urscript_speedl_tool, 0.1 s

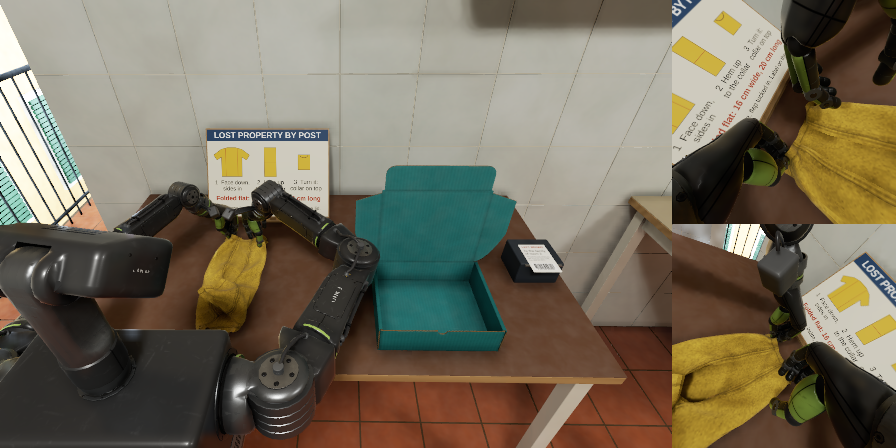R -244 690 856, 0 100 -1, -56 1 83, 34, tips 15 22 124, 21 71 125, 4 71 125, -13 72 122, -28 74 109. L -352 740 931, -3 100 -4, -62 -5 -79, 0, tips 14 -50 120, 20 -58 125, 4 -53 123, -13 -52 122, -28 -53 109. Base. Camera 1572, 0 60 80, 100 1 0

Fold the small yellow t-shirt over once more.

speedl(in_tool([-0.101, 0.120, 0.028, 0.12, -0.01, -0.05]), a=5) # right
rq_move(164) # right
set_thumb([0.000, 0.000, 0.000]) # right
set_index([0.000, 0.000, 0.000]) # right
set_middle([0.000, 0.000, 0.000]) # right
set_ring([0.000, 0.000, 0.000]) # right
set_little([0.000, 0.000, 0.000]) # right
speedl(in_tool([0.000, 0.000, 0.000, 0.00, 0.00, 0.00]), a=5) # left
rq_move(255) # left
set_thumb([0.000, 0.000, 0.000]) # left
set_index([0.000, 0.000, 0.000]) # left
set_middle([0.000, 0.000, 0.000]) # left
set_ring([0.000, 0.000, 0.000]) # left
set_little([0.000, 0.000, 0.000]) # left
set_base([0.000, 0.000, 0.00])
